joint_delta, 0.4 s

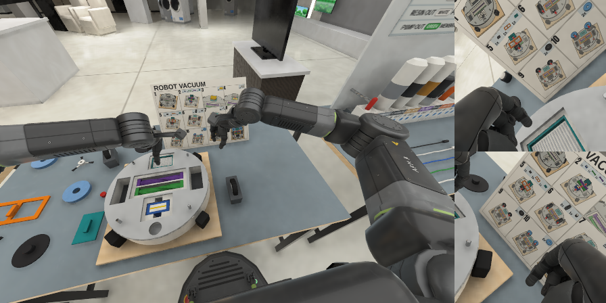R joints 83 39 -79 106 64 -65 49, 504 -66 968, -7 14 -99, 92 40 -1, 19, tips 15 23 124, 15 70 126, 7 44 74, -10 40 66, -22 39 60. L joints 103 38 -108 111 56 -75 78, 506 157 942, -2 16 -99, -100 -1 2, 37, tips 14 -11 124, 15 -82 126, 6 -44 67, -10 -42 59, -22 -40 54. Torso joints 289. Base. Head -11 46. Camera 94 -16 1377, 65 -14 -75, -20 -98 1

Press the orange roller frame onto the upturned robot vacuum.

R500500500500500500500501t500500500i500500500m500500500r500500500l501500499 L539664497549519547389500t500499500i500499500m500500507r500501506l501501505 B500500500
